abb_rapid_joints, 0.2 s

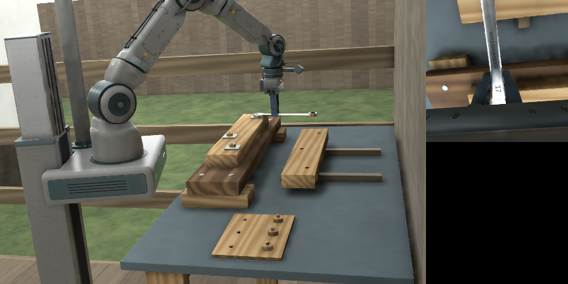R joints -32 38 0 89 1 52 46, 539 301 131, 0 1 -100, -25 -97 -1, 18. Torso joints 495. Base. Camera 402 -1550 553, -4 96 -27, 100 2 -8
MoveAbsJ [-32.0,38.4,-0.2,89.5,0.7,52.1,46.1], vmax, fine, tool0;
g_MoveTo 18.5;
Set_torso [494.9];
Set_base [0.0,0.0,0.0];

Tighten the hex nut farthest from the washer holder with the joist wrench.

MoveAbsJ [-32.9,37.3,-2.3,91.4,2.4,51.3,52.7], vmax, fine, tool0;
g_MoveTo 0.0;
